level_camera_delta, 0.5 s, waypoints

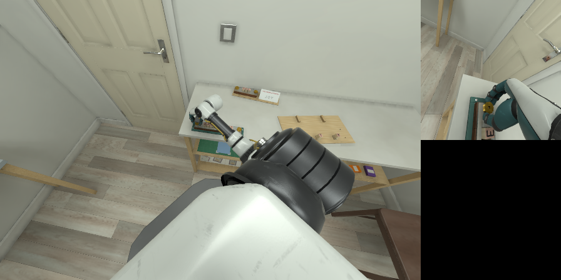R -79 664 527, 0 100 0, -82 0 57, 21, tips 14 27 124, 25 62 126, 6 64 125, -10 43 56, -22 42 51. Base. Head -43 58. Camera 708, 0 85 52, 100 0 0

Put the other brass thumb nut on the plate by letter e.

R500501501500630499485t503506499i499494498m500496499r500499500l501500500 B501500500
